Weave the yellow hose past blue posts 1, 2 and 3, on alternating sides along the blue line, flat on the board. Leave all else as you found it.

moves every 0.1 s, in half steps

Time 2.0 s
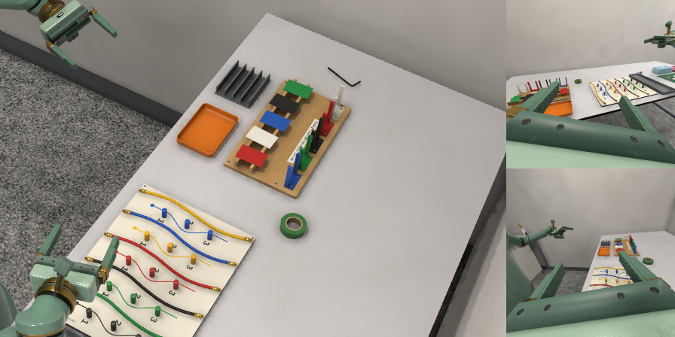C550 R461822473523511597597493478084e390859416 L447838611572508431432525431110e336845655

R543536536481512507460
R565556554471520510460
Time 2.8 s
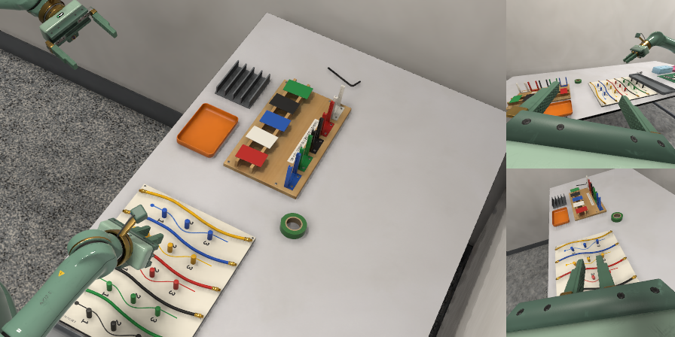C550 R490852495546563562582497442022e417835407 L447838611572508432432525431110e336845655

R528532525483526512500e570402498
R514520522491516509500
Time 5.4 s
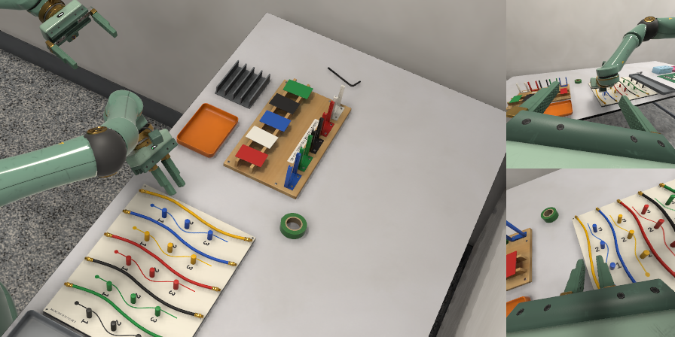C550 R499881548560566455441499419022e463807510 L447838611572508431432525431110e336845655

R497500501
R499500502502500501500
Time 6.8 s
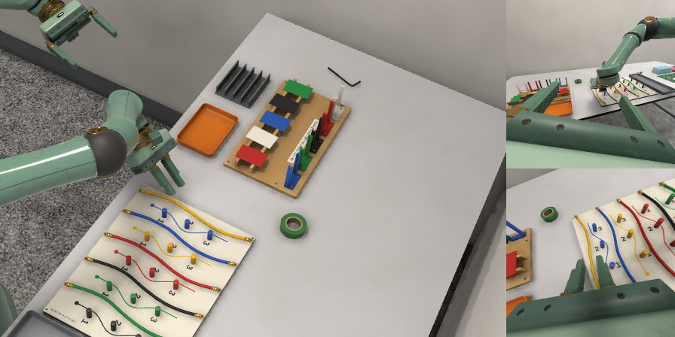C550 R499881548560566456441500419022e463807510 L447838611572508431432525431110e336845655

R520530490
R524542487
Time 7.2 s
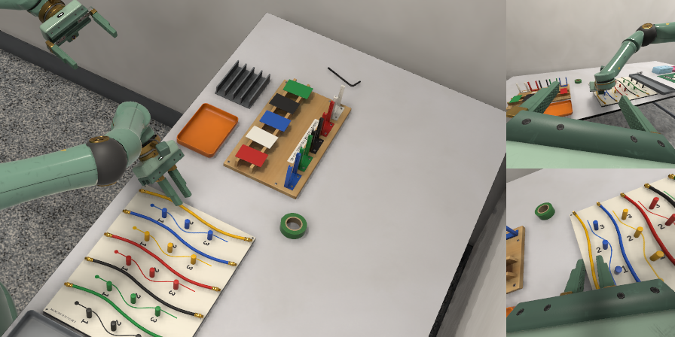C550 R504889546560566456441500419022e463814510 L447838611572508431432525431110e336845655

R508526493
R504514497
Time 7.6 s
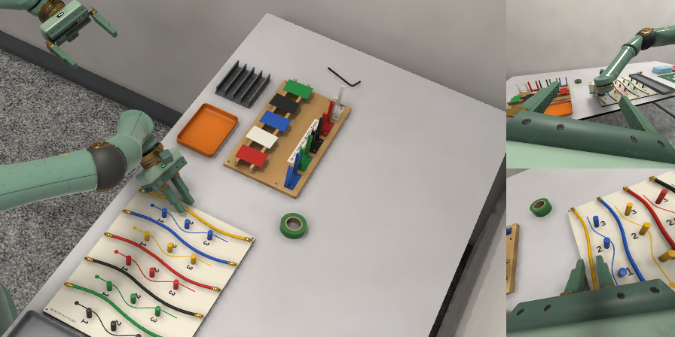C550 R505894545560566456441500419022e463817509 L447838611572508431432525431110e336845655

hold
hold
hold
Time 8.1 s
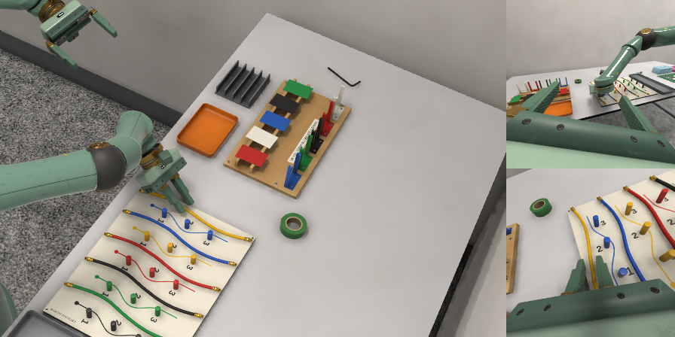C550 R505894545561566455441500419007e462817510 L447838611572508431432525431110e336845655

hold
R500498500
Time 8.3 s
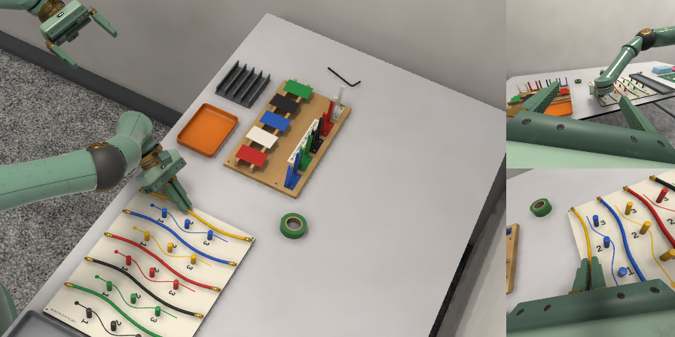C550 R505894545561565455441500419005e462818510 L447838611572508431432525431110e336845655

R499490497496496494500
R498478495491494487500
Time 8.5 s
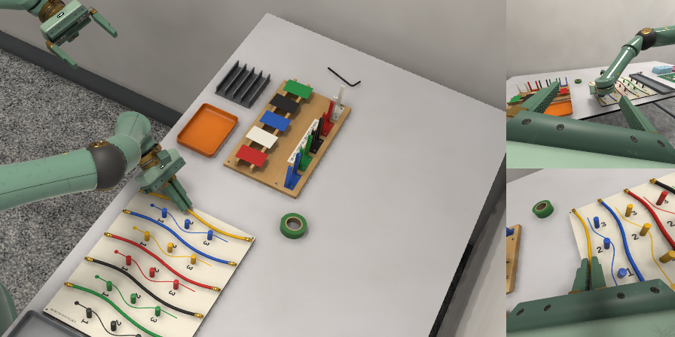C550 R505893545564563455443500418005e462817510 L447838611572508431432525431110e336845655

R494470486488498483500
R492466476486504482500
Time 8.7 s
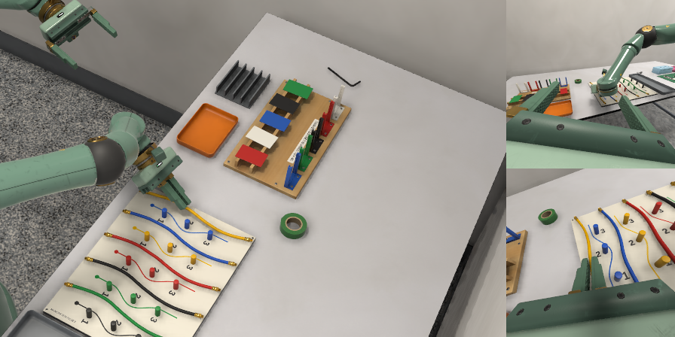C550 R505890544567558454443501418005e462815511 L447838611572508431432525431110e336845655

R487476463489514486500
R484486455493524492500
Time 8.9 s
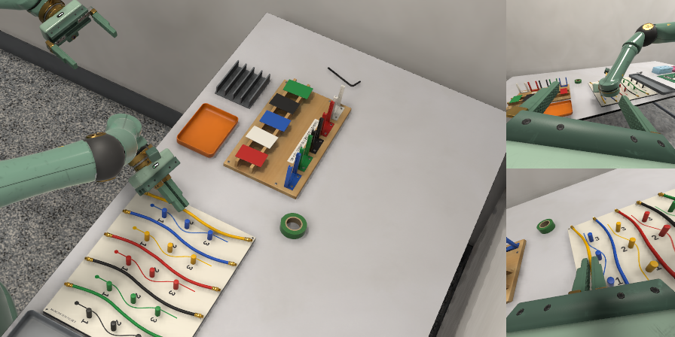C550 R504888540568553449440501420005e462813512 L447838611572508431432525431110e336845655

R481496456496532498500
R482500464501536503500
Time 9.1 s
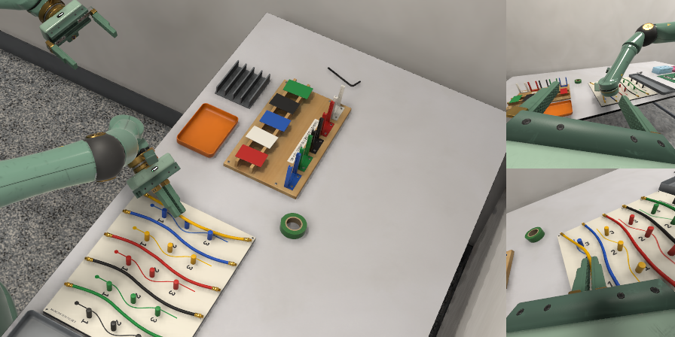C550 R502887535563551441431500427005e462813512 L447838611572508431432525431110e336845655

R485510480511524510500
R493518492518506518500
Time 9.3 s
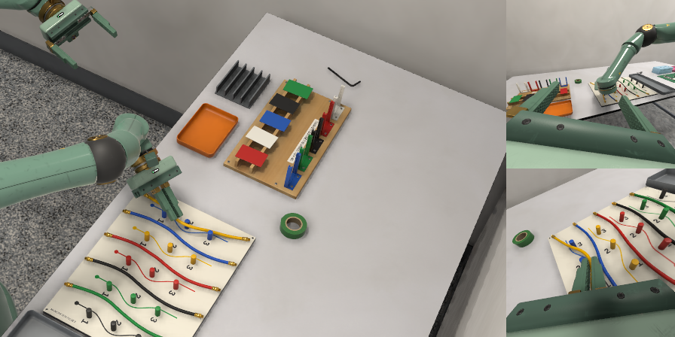C550 R500889533554557438424500435005e462813511 L447838611572508431432525431110e336845655

R498526499522490519500
R500526504520480518500
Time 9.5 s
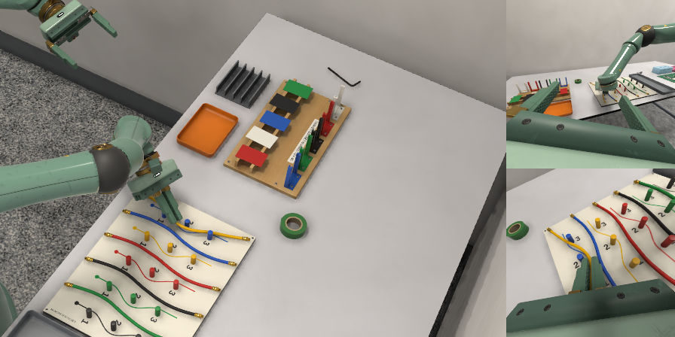C550 R500892533552565445427500431005e465814506 L447838611572508431432525431110e336845655

R499520506514482513500
R500510504508488506500
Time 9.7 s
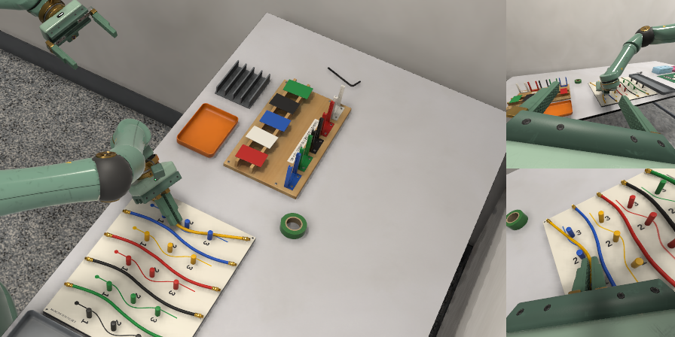C550 R500894534552569451432500427005e466814501 L447838611572508431432525431110e336845655

R501504503504494502500
hold
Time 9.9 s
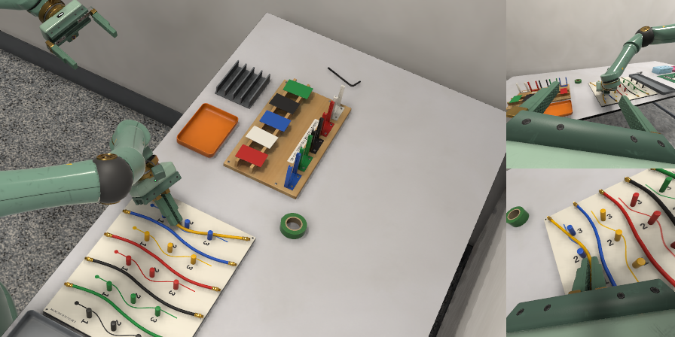C550 R500894534553570452433500426005e467814500 L447838611572508431432525431110e336845655

hold
hold
R501498498502500501510
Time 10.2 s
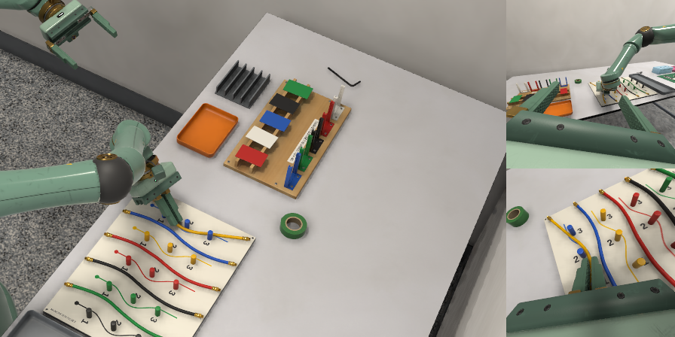C550 R500894534553570452433500426005e467814500 L447838611572508431432525431110e336845655

R502498496501500503507
R501492498
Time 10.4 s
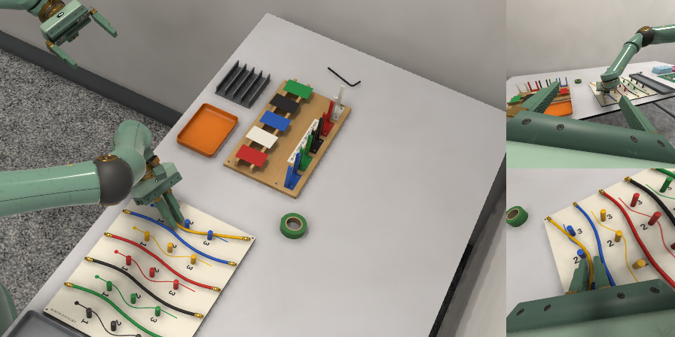C550 R500894533552571453433500426012e467814499 L447838611572508431432525431110e336845655

R500484500
R498470499
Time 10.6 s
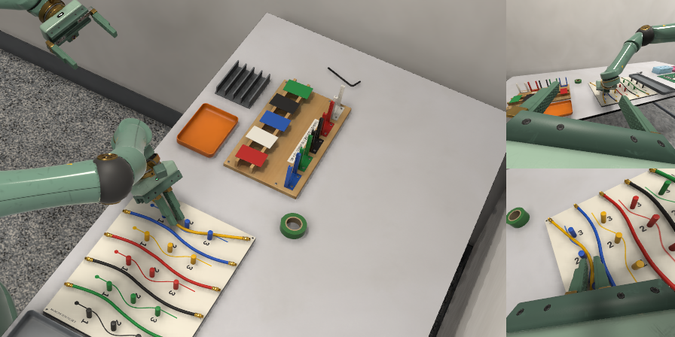C550 R500892534552571453433500426012e467813499 L447838611572508431432525431110e336845655

R503460499499496497500
R529456499496486494500
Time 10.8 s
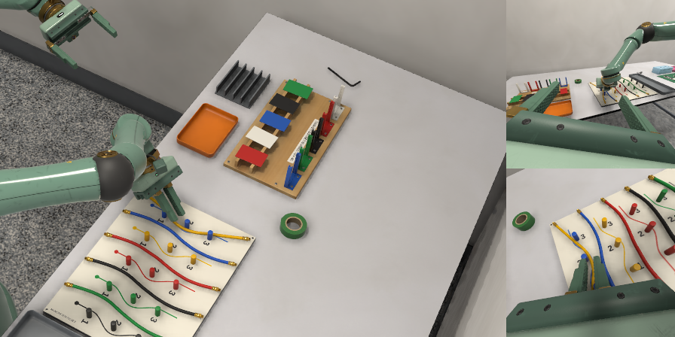C550 R501888534553571453434500425012e467810498 L447838611572508431432525431110e336845655

R563462499492474489500
R593476500494462490500
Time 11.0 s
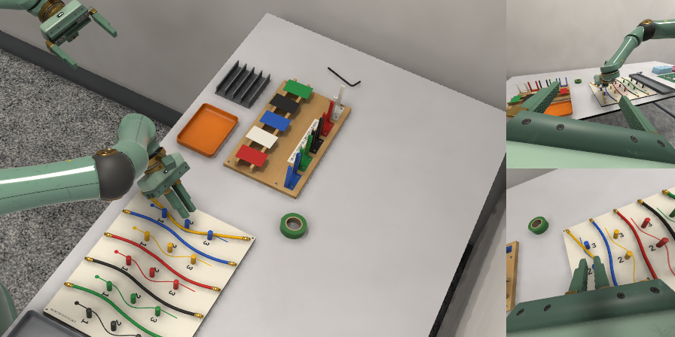C550 R509884534562566458444500417012e468807497 L447838611572508431432525431110e336845655

R609490499497454496500
R614502499501452503500
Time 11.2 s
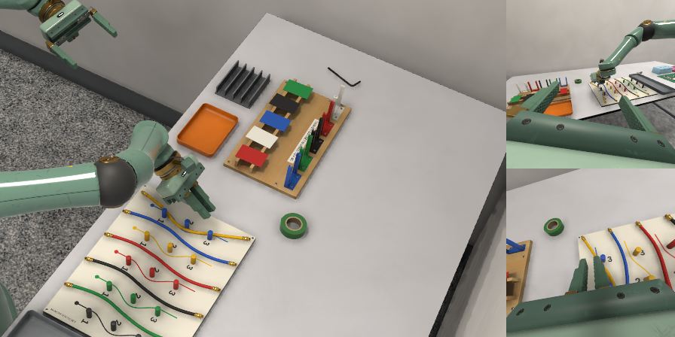C550 R518883534567566465455499411012e469807493 L447838611572508431432525431110e336845655

R606512500504456506500
R577530502505472507500
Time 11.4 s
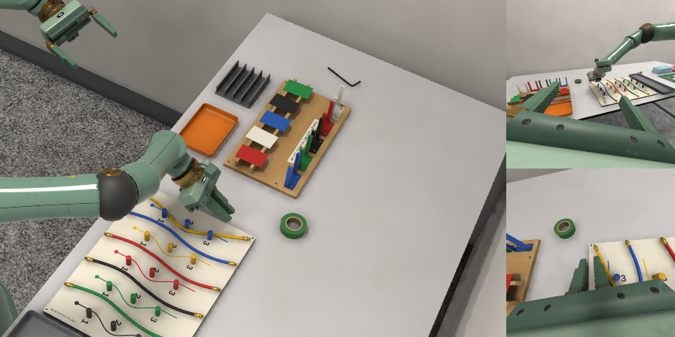C550 R530884534570568477469499405012e470810488 L447838611572508431432525431110e336845655

R545544504505488507500
R516546503
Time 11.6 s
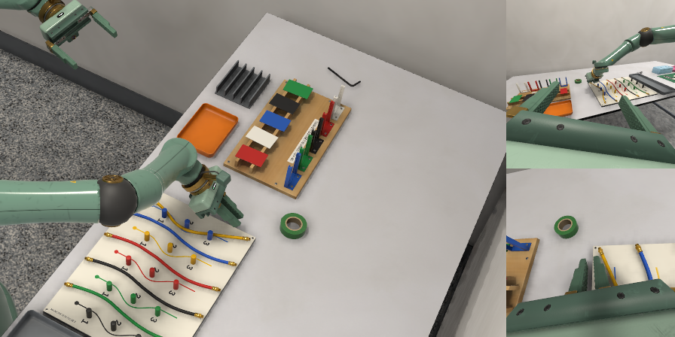C550 R535890534568571481474500403012e469815488 L447838611572508432432525431110e336845655

R500536496
R491520482
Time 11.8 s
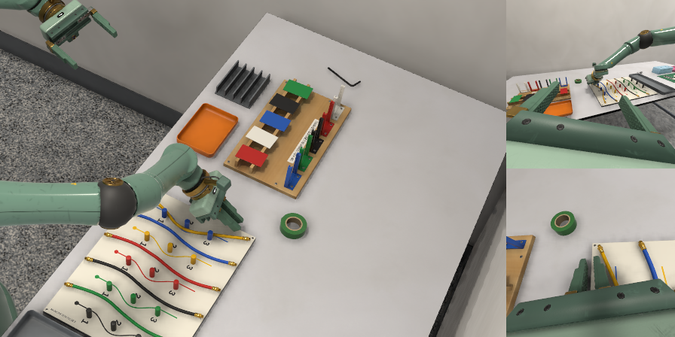C550 R535893534568571482474500403012e469817488 L447838611572508431432525431110e336845655

R487508472
R486500469
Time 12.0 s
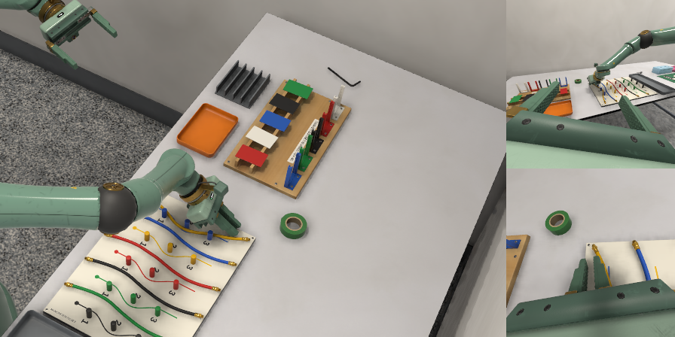C550 R534894530568571482474500403012e470817485 L447838611572508431432525431110e336845655

R488500470
R493494483
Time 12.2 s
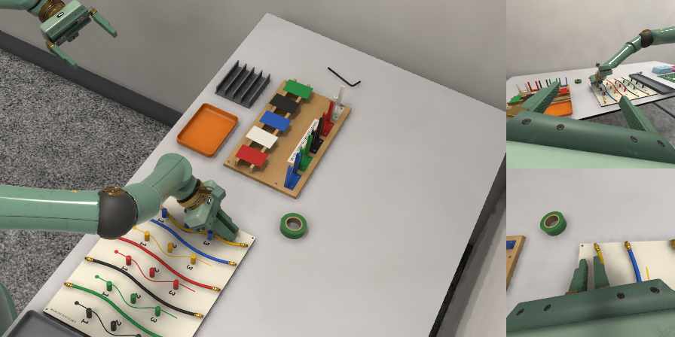C550 R533894527568571482474500403012e470816482 L447838611572508431432525431110e336845655

R501486498
R505468513
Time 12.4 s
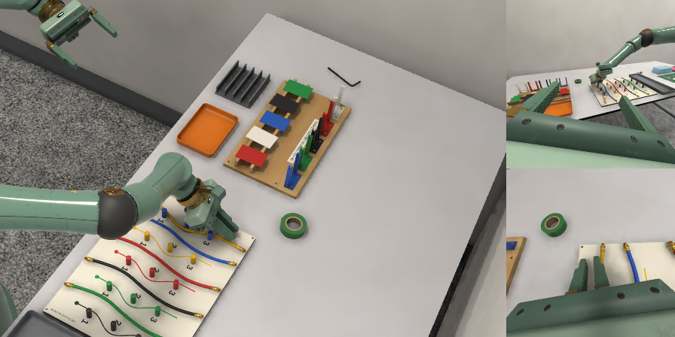C550 R533892528568571482474500403012e470815481 L447838611572508431432525431110e336845655

R499452526
R471450537
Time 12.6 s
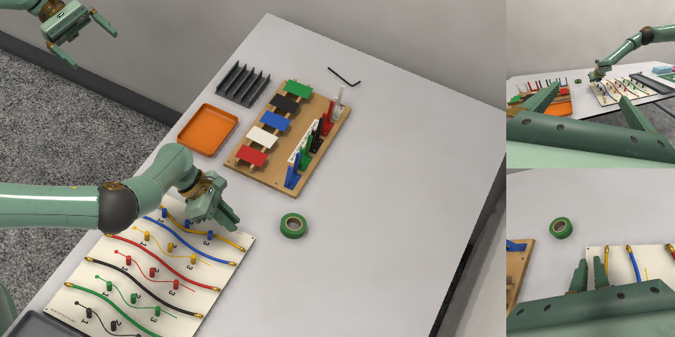C550 R532887531568571482474500403012e470813482 L447838611572508431432525431110e336845655

R438460546
R410474557e496466540
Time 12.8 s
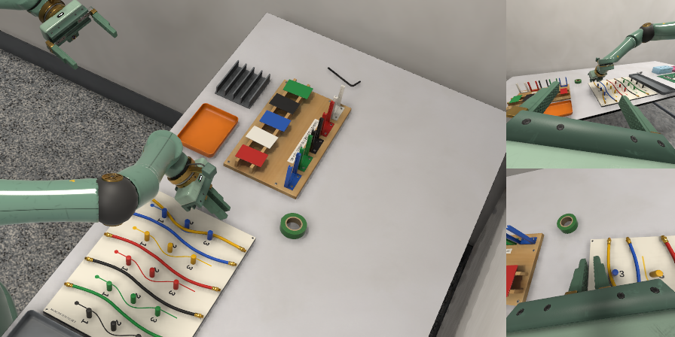C550 R525883536569571482474500403012e470809484 L447838611572508431432525431110e336845655

R396486563498500499500
R390496567
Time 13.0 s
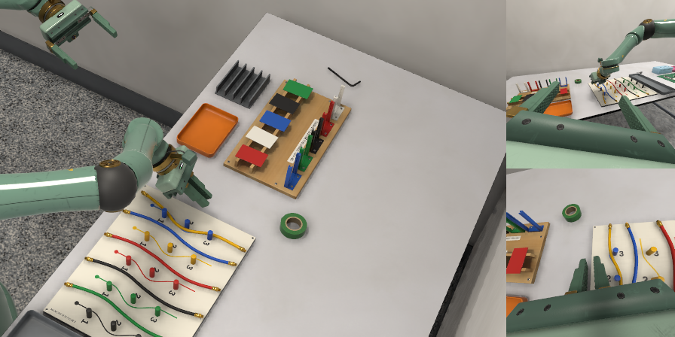C550 R514882543569570482475500403012e469806489 L447838611572508431432525431110e336845655

R390502567
R395512565
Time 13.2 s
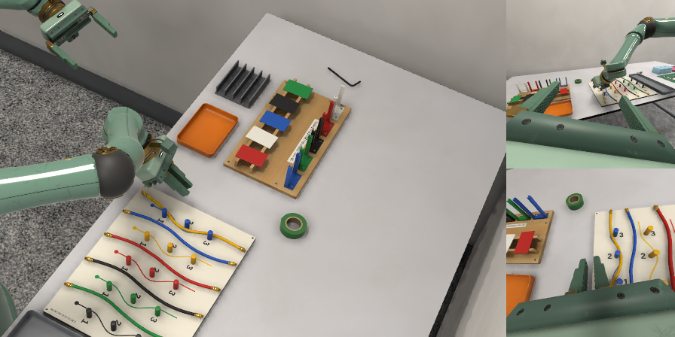C550 R502882550569570482475500403012e468805496 L447838611572508431432525431110e336845655

R408522558498500499500e473506578
R436538540e475512566
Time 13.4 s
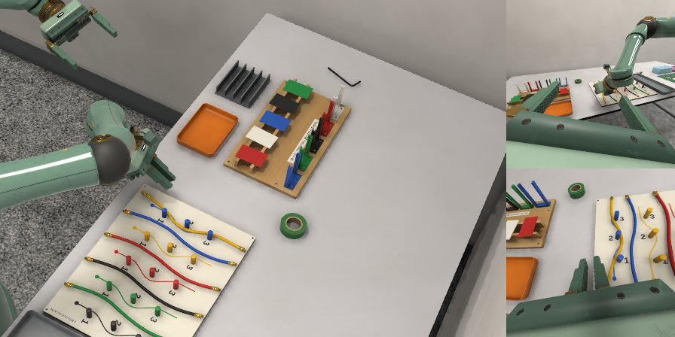C550 R493885556570569482475500403012e465806504 L447838611572508431432525431110e336845655

R465546521e482522542
R485546504
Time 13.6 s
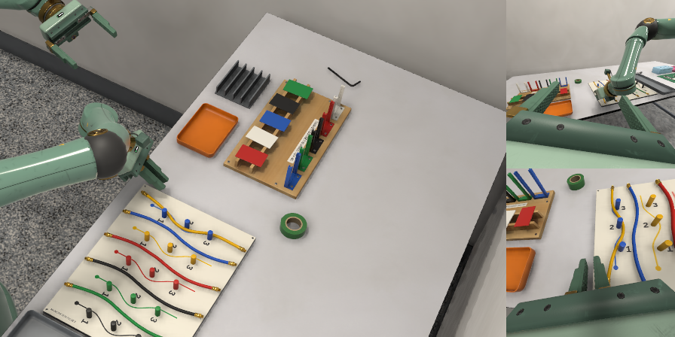C550 R491890557570569481475499403012e463808510 L447838611572508431432525431110e336845655

R494534495
R491518487
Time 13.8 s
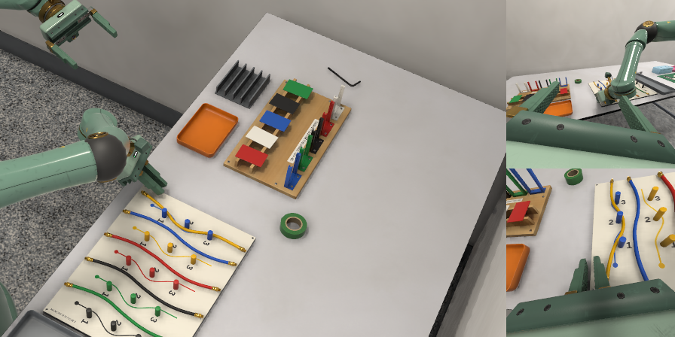C550 R490893557569570482475500403012e463811510 L447838611572508431432525431110e336845655

R485506480
R484500477
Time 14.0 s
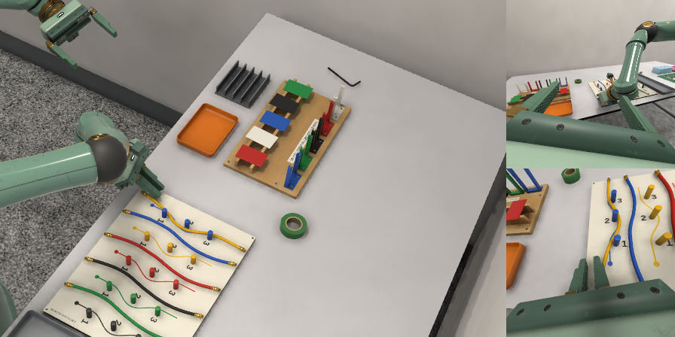C550 R488894554569570482475500403012e463811509 L447838611572508431432525431110e336845655

R486500478
R494494488
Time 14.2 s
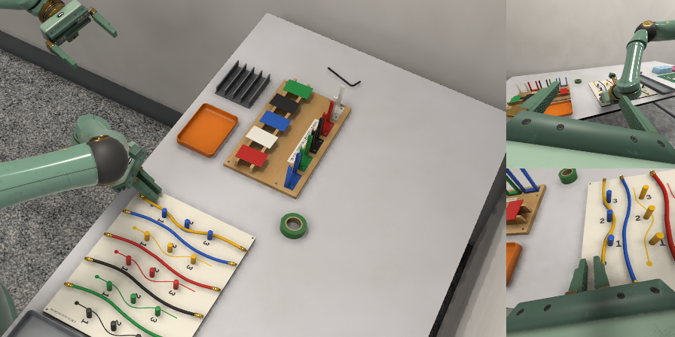C550 R487894552569570482475500403012e464810508 L447838611572508431432525431110e336845655

R500486500
R503470508
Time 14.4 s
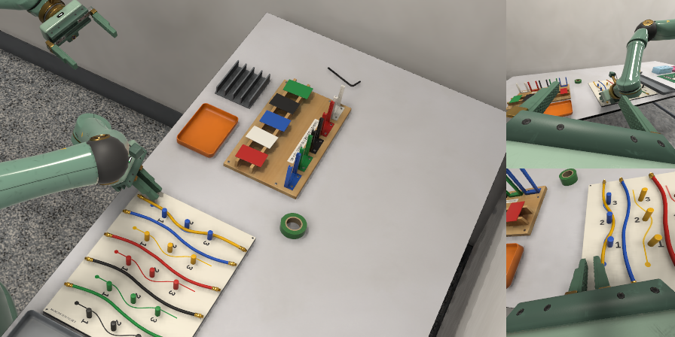C550 R488892553569570482475500403012e464809508 L447838611572508431432525431110e336845655

R504458511
R503468508
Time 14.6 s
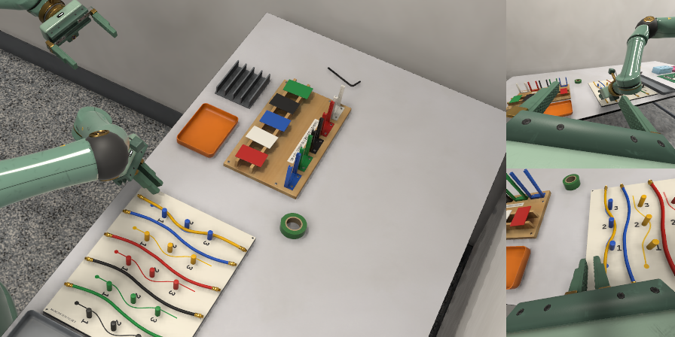C550 R488888554569570482475500403012e464806508 L447838611572508431432525431110e336845655

R501486503
hold
hold
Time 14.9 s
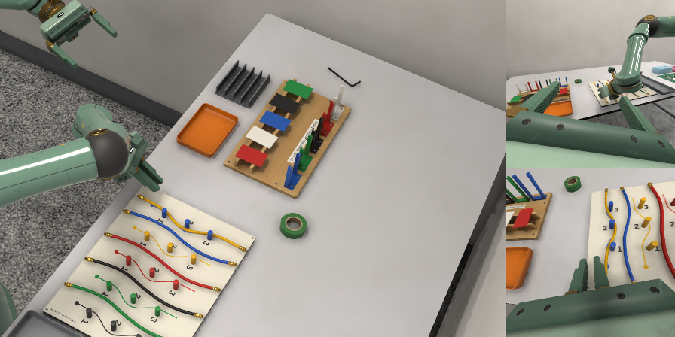C550 R488887554569570482475500403012e464805508 L447838611572508431432525431110e336845655

R497470501501496498540
R494440504500492496540
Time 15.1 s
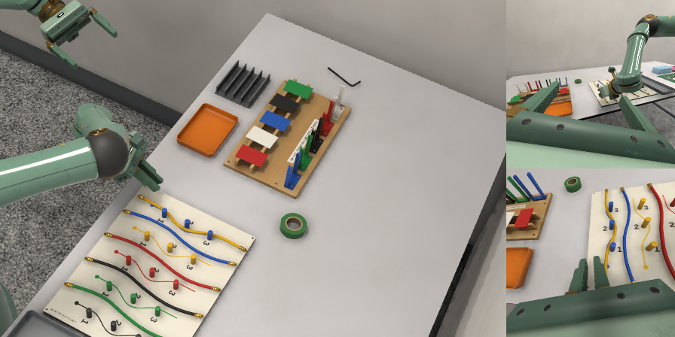C550 R488885554570569482476500403016e464804507 L447838611572508431432525431110e336845655

R490420506501490494540
R488420507498490495518
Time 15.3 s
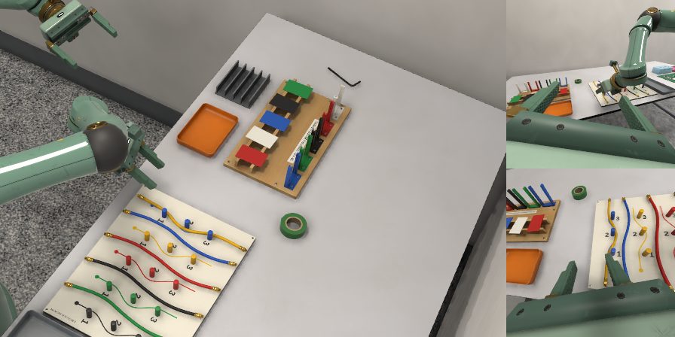C550 R487877555572568485479501402057e464797506 L447838611572508431432525431110e336845655

R488434507498492495500
R490456506499494497500
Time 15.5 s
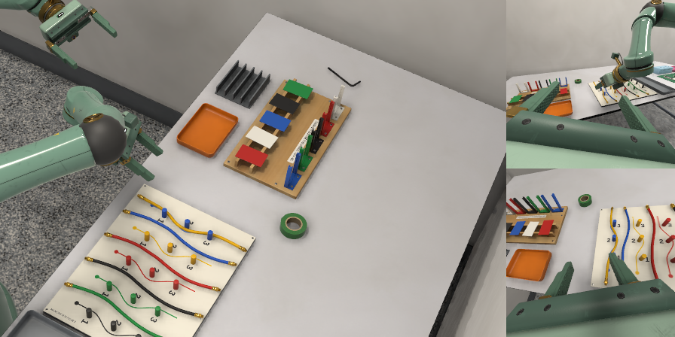C550 R486871556573567487482500402066e463792505 L447838611572508431432525431110e336845655

R494480504
hold
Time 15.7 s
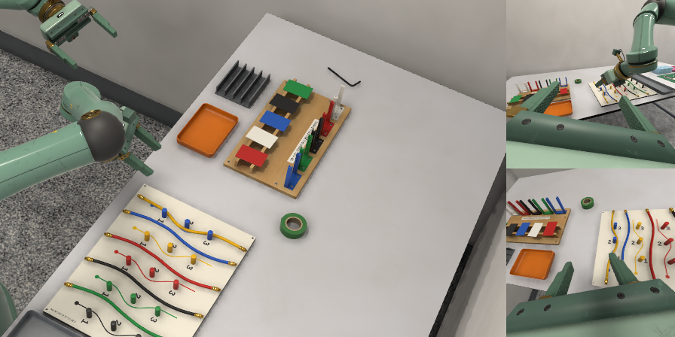C550 R485867556574566488484500401066e463790505 L447838611572508431432525431110e336845655

R498498499
hold
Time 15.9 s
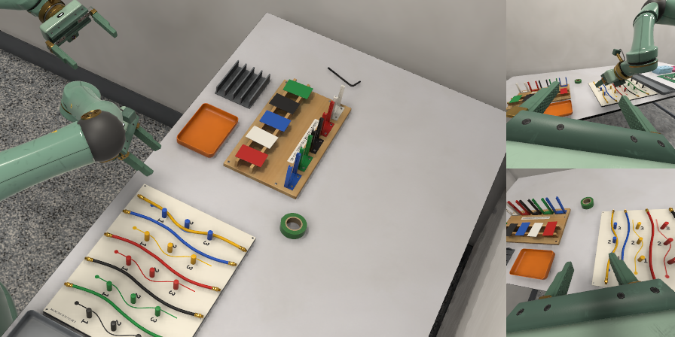C550 R485867556574566488484500401066e463790505 L447838611572508431432525431110e336845655

hold
hold
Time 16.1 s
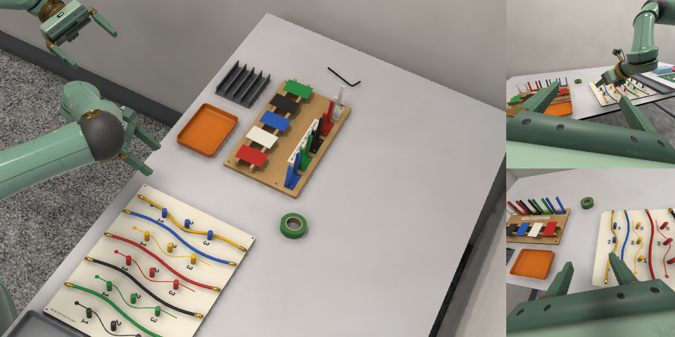C550 R485867556574566488484500401066e463790505 L447838611572508431432525431110e336845655

R500500500
hold
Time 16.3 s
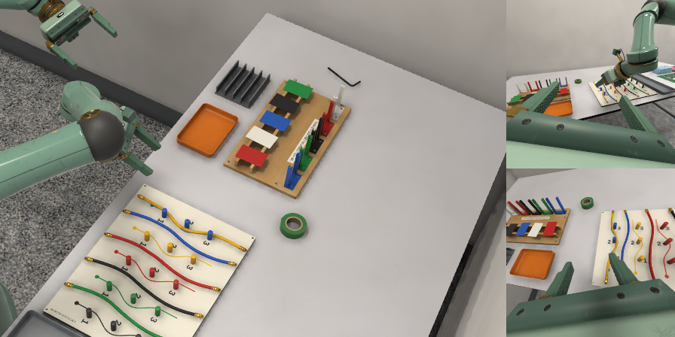C550 R485867556574566488484500401066e463790505 L447838611572508431432525431110e336845655

hold
hold
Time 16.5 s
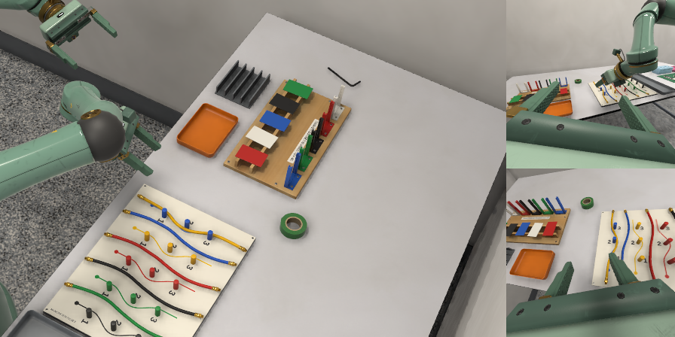C550 R485867556574566488484500401066e463790505 L447838611572508431432525431110e336845655

done
